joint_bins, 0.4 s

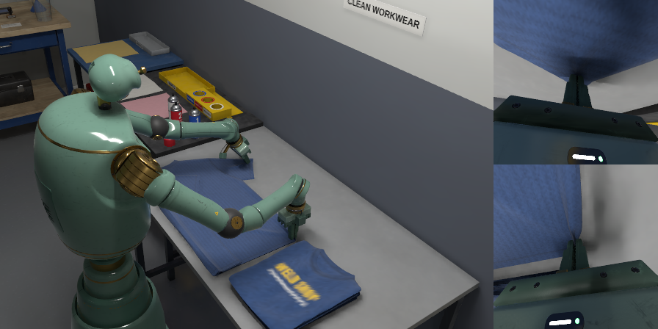R joints 51 23 -28 60 74 -117 -40, 575 -316 14, 0 -1 -100, 100 0 0, 3. L joints 61 6 -41 40 43 -70 42, 703 176 18, 47 1 -88, 0 100 1, 2. Torso joints 333. Base. Camera -332 -1337 1194, 47 69 -55, 83 -55 3

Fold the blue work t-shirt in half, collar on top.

126 129 128 132 129 126 130 8 129 127 128 126 128 130 127 13 128 128 128 128
